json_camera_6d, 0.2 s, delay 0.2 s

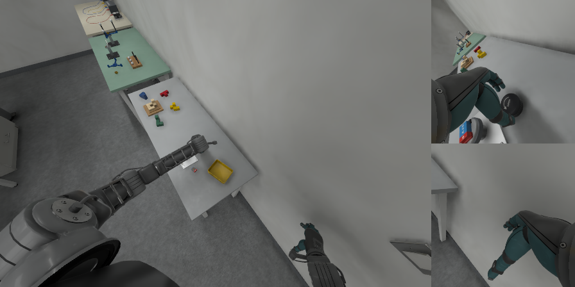R 366 413 630, -1 52 86, 60 -68 42, 96, tips 15 -12 123, 21 106 124, 4 106 125, -13 107 122. L -103 17 951, -1 52 85, 37 79 -48, 69, tips 15 -5 125, 24 -88 125, 6 -89 125, -10 -40 66. Base. Head 37 59. Camera 875, 0 -52 -86
{"right": {"position": [0.366, 0.413, 0.630], "rotation": [-0.797, -0.520, 0.308, 0.604, -0.679, 0.416], "gripper": 0.096, "thumb": [0.015, -0.012, 0.123], "index": [0.021, 0.106, 0.124], "middle": [0.004, 0.106, 0.125], "ring": [-0.013, 0.107, 0.122]}, "left": {"position": [-0.103, 0.017, 0.951], "rotation": [0.931, -0.309, 0.197, 0.366, 0.795, -0.484], "gripper": 0.069, "thumb": [0.015, -0.005, 0.125], "index": [0.024, -0.088, 0.125], "middle": [0.006, -0.089, 0.125], "ring": [-0.010, -0.040, 0.066]}, "base": [0.000, 0.000, 0.000], "head": [0.649, 1.028]}

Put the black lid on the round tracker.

{"right": {"position": [0.366, 0.413, 0.630], "rotation": [-0.797, -0.520, 0.308, 0.604, -0.679, 0.416], "gripper": 0.096, "thumb": [0.015, -0.012, 0.123], "index": [0.021, 0.106, 0.124], "middle": [0.004, 0.106, 0.125], "ring": [-0.013, 0.107, 0.122]}, "left": {"position": [-0.102, 0.032, 0.976], "rotation": [0.931, -0.309, 0.196, 0.365, 0.795, -0.484], "gripper": 0.054, "thumb": [0.015, -0.012, 0.125], "index": [0.024, -0.078, 0.125], "middle": [0.006, -0.080, 0.125], "ring": [-0.010, -0.040, 0.066]}, "base": [0.000, 0.000, 0.000], "head": [0.649, 1.028]}
